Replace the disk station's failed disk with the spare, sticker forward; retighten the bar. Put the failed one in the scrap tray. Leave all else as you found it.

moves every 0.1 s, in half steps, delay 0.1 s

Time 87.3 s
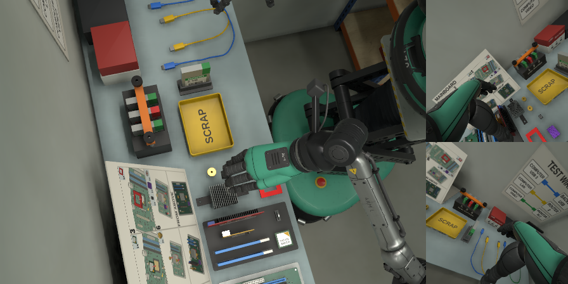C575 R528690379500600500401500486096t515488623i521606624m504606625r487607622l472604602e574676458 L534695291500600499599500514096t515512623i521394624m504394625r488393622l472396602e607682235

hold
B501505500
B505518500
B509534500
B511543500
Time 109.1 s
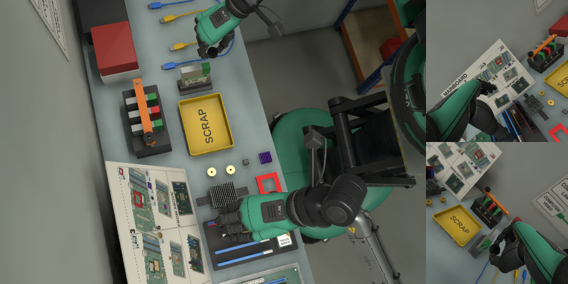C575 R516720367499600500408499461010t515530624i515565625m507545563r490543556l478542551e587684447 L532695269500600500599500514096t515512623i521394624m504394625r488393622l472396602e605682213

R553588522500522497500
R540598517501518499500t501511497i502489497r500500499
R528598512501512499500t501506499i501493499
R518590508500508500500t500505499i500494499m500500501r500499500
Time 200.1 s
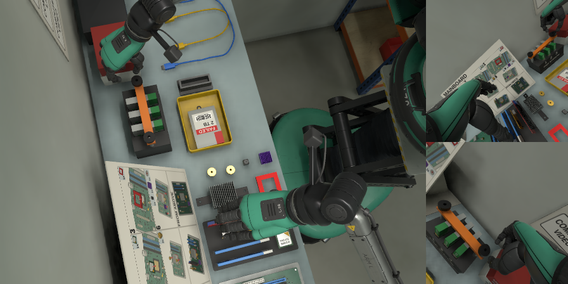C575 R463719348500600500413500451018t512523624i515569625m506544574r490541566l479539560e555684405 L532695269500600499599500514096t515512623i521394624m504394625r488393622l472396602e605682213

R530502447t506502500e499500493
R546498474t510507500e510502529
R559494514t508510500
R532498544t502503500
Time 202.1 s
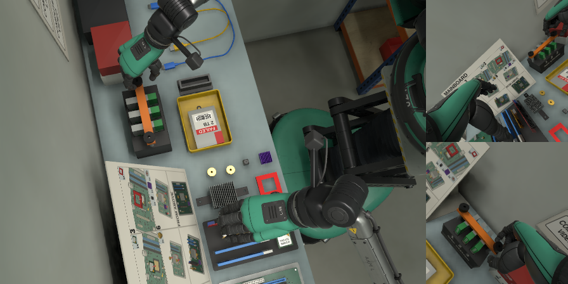C575 R471719350499600500413499450021t516524625i515578626m506544574r490541566l479539560e558685414 L532695269500600500599500514096t515512623i521394624m504394625r488393622l472396602e605682213

Ri500491499
Ri500498500
R501498499
hold
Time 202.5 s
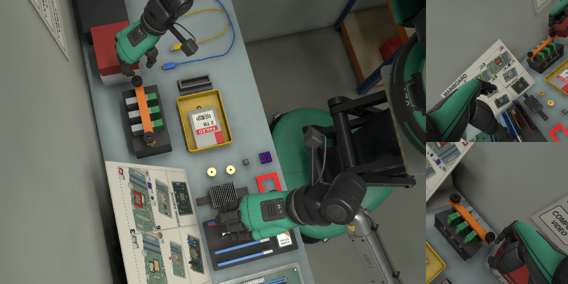C575 R470720354500600500413500451017t515524625i515569625m506544574r490541566l479539560e559685415 L532695270500600499599500514096t515512623i521394624m504394625r488393622l472396602e605682213

hold
R499500501
R499500501
hold
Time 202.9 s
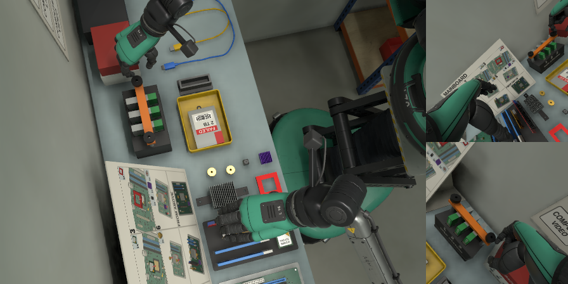C575 R470720354500600500413500451018t515524625i515570626m506544574r490541566l479539560e559685415 L532695269500600499599500514096t515512623i521394624m504394625r488393622l472396602e605682213

hold
R465498483
R439494464
R467494452
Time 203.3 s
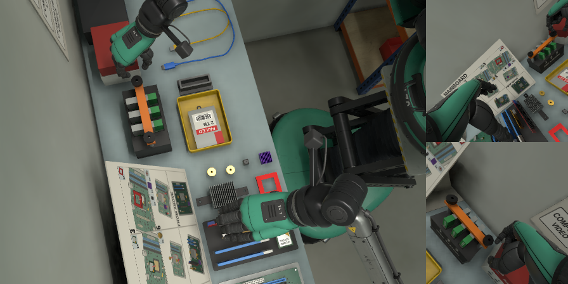C575 R464720351500600500413500451018t515524625i515570626m506544574r490541566l479539560e555684407 L532695270500600499599500514096t515512623i521394624m504394625r488393622l472396602e605682213

R510498452
R529500452
R532500446t507501500e497500494
R549498471t512505500
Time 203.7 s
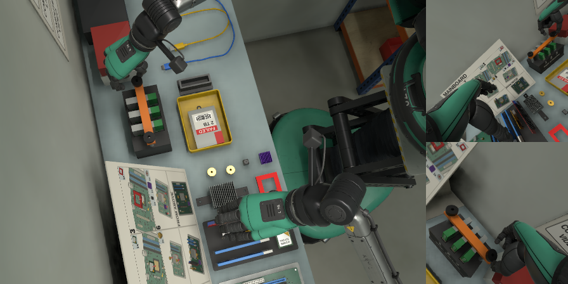C575 R467720343500600500413500451026t508516625i515570626m506544574r490541566l479539560e555684404 L532695270500600499599500514096t515512623i521394624m504394625r488393622l472396602e605682213

R559498511t511510499
R531500542t502503500
R491500549t499500500
R475500553t497499500
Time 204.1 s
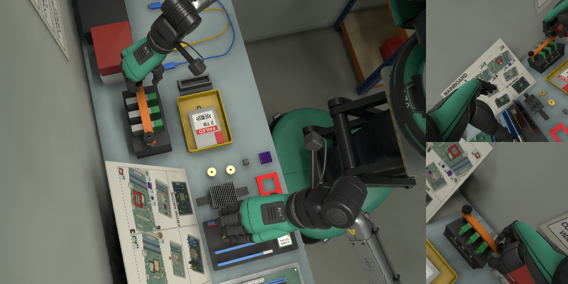C575 R473719346500600500413499450018t517524624i516571626m506544574r490541566l479539560e558685412 L532695269500600499599500514096t515512623i521394624m504394625r488393622l472396602e605682213

R472502555
R452502528i499492499
R440500485i500493499
R469498458i500498499
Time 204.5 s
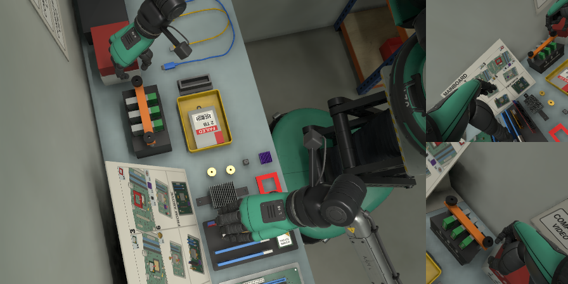C575 R464720351500600500413500451018t515524624i515569625m506544574r490541566l479539560e555684407 L532695270500600499599500514096t515512623i521394624m504394625r488393622l472396602e605682213

R512498451i500501500
R528498447i500501500e500500497
R531498445e499498493
R549498471t513503501e509504527
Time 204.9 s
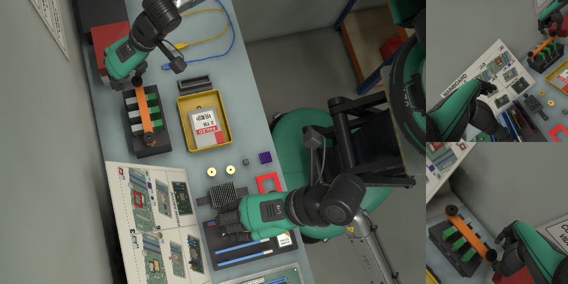C575 R466720344500600501413500451025t501517623i515569625m506544574r490541566l479539560e555683404 L531695270500600499599500514096t515512623i521394624m504394625r488393622l472396602e604682213

R566496504t519508501
R535500538t508506500
R491498546t500501500
R474502551t497500500
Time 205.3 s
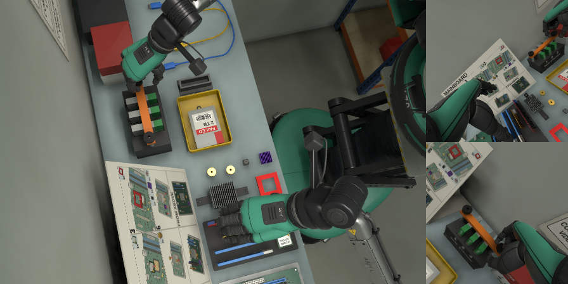C575 R473719346499600500413499450017t518524624i517570625m506544574r490541566l479539560e558685413 L532695269500600500599500514096t515512623i521394624m504394625r488393622l472396602e605682212

R471504557i498500500
R446504539i497499500
R435502492i498492499
R469496458i499498500
